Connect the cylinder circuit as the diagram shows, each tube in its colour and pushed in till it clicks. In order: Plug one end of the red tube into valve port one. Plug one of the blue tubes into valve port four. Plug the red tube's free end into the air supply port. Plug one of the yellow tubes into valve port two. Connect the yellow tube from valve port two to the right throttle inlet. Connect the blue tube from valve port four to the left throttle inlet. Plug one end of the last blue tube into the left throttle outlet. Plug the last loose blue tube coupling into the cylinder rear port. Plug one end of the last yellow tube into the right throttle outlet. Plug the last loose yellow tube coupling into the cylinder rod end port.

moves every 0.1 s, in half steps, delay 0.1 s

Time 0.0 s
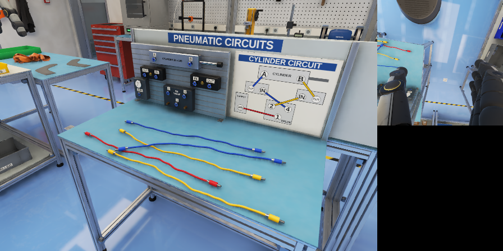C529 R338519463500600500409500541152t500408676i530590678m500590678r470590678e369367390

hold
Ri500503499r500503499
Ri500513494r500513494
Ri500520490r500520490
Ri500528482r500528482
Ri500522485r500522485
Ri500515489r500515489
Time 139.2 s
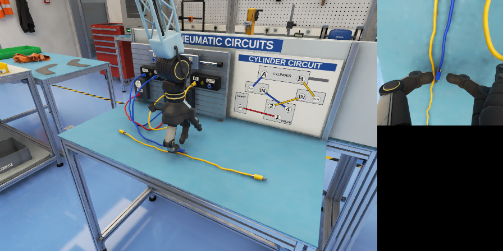C529 R491613415504600498540500592027t500474658i530624657m500524660r470625657e455436394

R513506528
R515500531
R511504524
R507510514
R502516504
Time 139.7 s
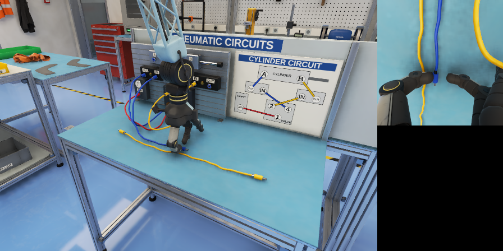C529 R494616420504600499540500592027t500474658i530624657m500524660r470625657e455440397

R502516501t500501500
R500512500
R500512500m500500501
Rm500499500
Rt500504499i500496503m500494498r500496503
Rt500507498i500493506m500489496r500493506
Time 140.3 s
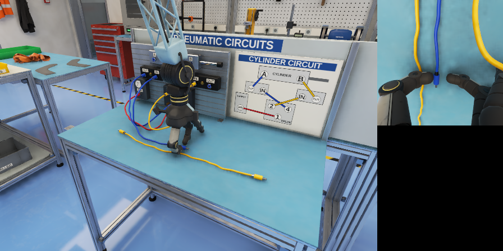C529 R494617421504600498540500592026t500474657i530624657m500523659r470625657e455441398

Rt500509497i500493506m500488495r500493506
R499506502501498498500t500499502i500502499m500505503r500502499
R496500499500496500500m500509504r500505496
R494494498500494500500t500494504
R495494497t500494503
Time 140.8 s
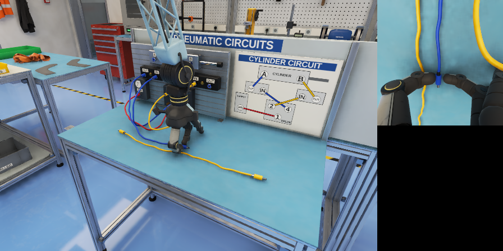C529 R494617421504600498539500592018t500478656i530624657m500519659r470623659e455441398

hold
Rt500498501r500499500
Rt500501500
R500502500
R500506500500496500500r500501499
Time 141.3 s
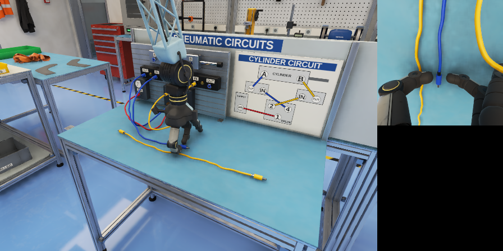C529 R493616421504600499537500593027t500473659i530624658m500523660r470623658e455440397

R501508498500494500500t500501499
R501510498500494500500
R501510498
Rt500501500
hold
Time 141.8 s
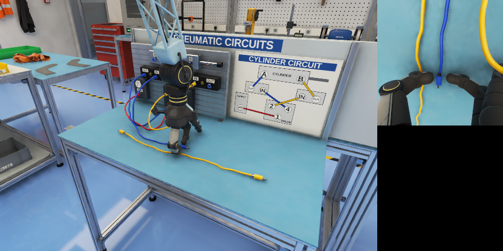C529 R493617420504600498534501594026t500474657i530624658m500523659r470625657e456441398

Rt500501501
Rm500500502
Rt500502501
Rt500505501m500496501
R498510499
Rm500496500
R497510501t500499500m500496500
Rm500496500
Rm500496501
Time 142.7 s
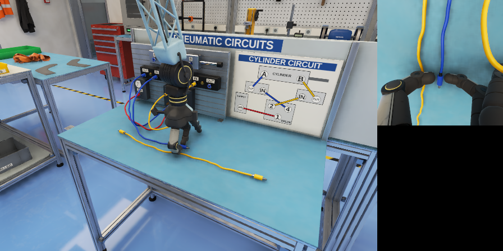C529 R493617420504600498534501594018t500477657i530624658m500518659r470625657e456441398

Rm500496501
R497508501t500499501m500496501
Rm500496501
R497504501m500496501
R496486499m500496501
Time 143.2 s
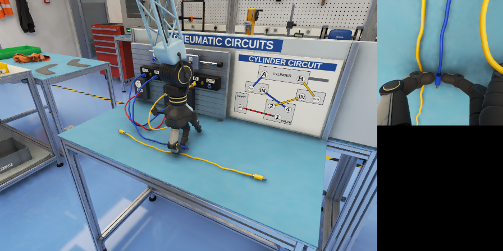C529 R493617420504600498534500594013t500476657i530624658m500512659r470625657e456441398

R493462500500498500500m500496501
R486430500501494498500m500495500
R474408500501486498500m500495500
R462392499500474500500m500495500
R453384503499464502500t500508498i500499500m500493496r500499502
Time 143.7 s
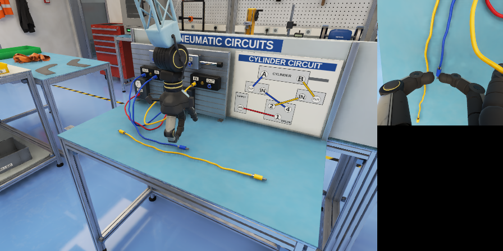C529 R489602420505600499527499596007t500475658i530624658m500506660r470625657e450430394

R445382514499454502500t500518492i500497503m500480485r500496504
R441386528499446502500t500505500i500501499m500499500r500500501
R438402550499440502500t500504501r500501499
R438420569499438502500t500504502
R440438585500438500500t500506500i500502498
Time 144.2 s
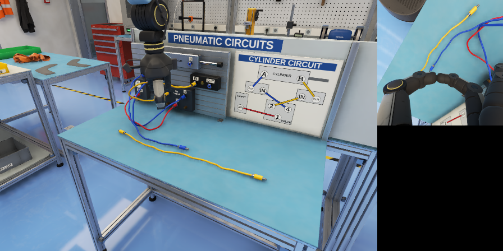C529 R475575427505600501483500599000t500482658i530623658m500502659r470623659e436407384

R443450594500440500500t500507500
R445460603500440500500t500507499m500499500
R446466608500440500500t500507499
R446470615502440501500t500507498
R444474619502444501500t500507498
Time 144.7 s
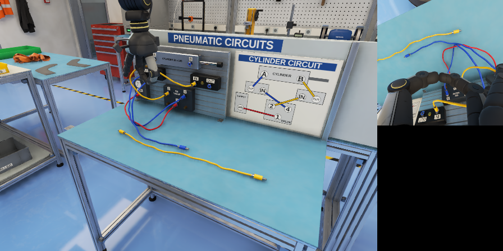C529 R461564452504600503435501576000t500487660i530624657m500506661r470621661e430403386

R447476621502452501500t500507498
R451478623500460500500t500507498
R460480620500472500500t500506495i500499501m500491494r500505496
R477486612502484501500t500515488i500494505m500476482r500501499
R503496595t500523480i500493506m500464469r500496503
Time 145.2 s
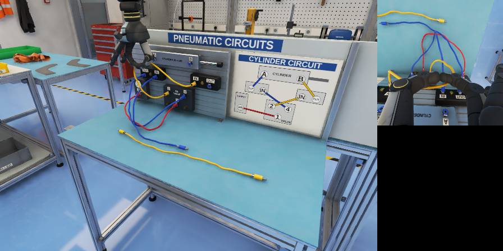C529 R449558483503600503413501549000t500489660i530624657m500507661r470622659e429410396

R522504579t500526479i500492506m500462465r500492507
R532506561t500525480i500492506m500462467r500492506
R527504546i500492506r500492506
R514502526t500524481i500492505r500492506
R505500510i500492505r500492505
